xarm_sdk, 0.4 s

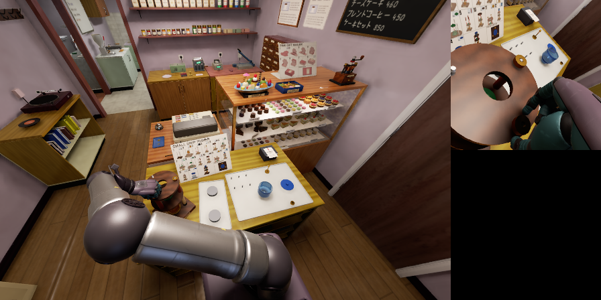R 470 346 327, 0 1 -100, 22 -98 -1, 20, tips 15 22 124, 15 72 125, 7 43 74, -10 39 65, -21 39 58. Base. Camera 20 133 979, 68 -22 -70, -30 -95 0
arm.set_servo_cartesian([469.7, 346.4, 326.7, -179.5, 0.2, 12.7])
arm.set_gripper_position(178)
arm.move_thumb(14.6, 22.1, 124.5)
arm.move_index(15.3, 71.6, 125.0)
arm.move_middle(6.6, 43.0, 74.2)
arm.move_ring(-9.7, 39.2, 65.1)
arm.move_little(-21.2, 39.4, 58.3)
base.move(0.0, 0.0, 0.0)

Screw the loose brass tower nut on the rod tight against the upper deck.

arm.set_servo_cartesian([470.2, 346.0, 327.3, -180.0, 0.0, 72.7])
arm.set_gripper_position(179)
arm.move_thumb(14.9, 22.6, 124.5)
arm.move_index(14.4, 71.0, 125.0)
arm.move_middle(6.6, 43.1, 74.4)
arm.move_ring(-9.7, 40.2, 65.8)
arm.move_little(-21.1, 39.4, 58.9)
base.move(0.0, -0.2, 0.0)
